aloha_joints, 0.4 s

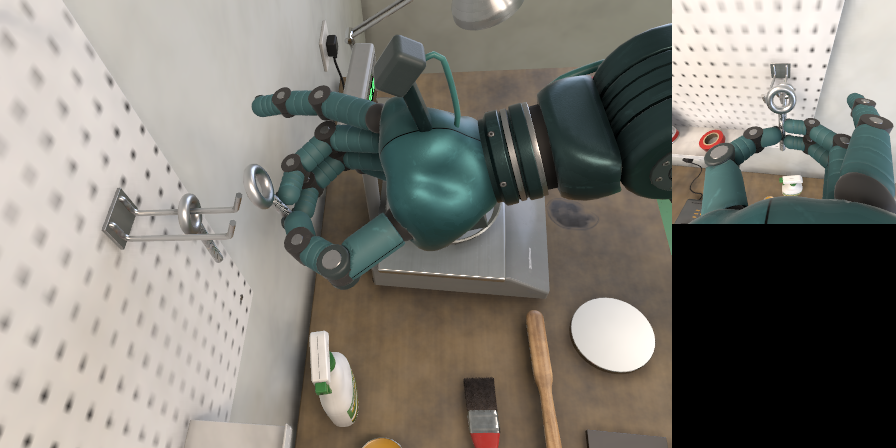R joints -6 19 37 1 51 90, 708 66 671, 96 9 -28, 9 -100 0, 2, tips 0 -13 128, 35 78 145, 12 7 131, -12 7 130, -35 78 145. Camera 609 268 985, 17 -52 -84, -99 -9 -14
[-0.099, 0.324, 0.641, 0.010, 0.891, 1.562, 0.01, 0.000, -0.013, 0.128, 0.035, 0.078, 0.145, 0.012, 0.007, 0.131, -0.012, 0.007, 0.130, -0.035, 0.078, 0.145]

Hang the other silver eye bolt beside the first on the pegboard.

[-0.100, 0.341, 0.656, 0.013, 0.851, 1.560, 0.00, 0.000, -0.009, 0.126, 0.035, 0.078, 0.145, 0.012, 0.005, 0.129, -0.012, 0.003, 0.128, -0.035, 0.078, 0.145]
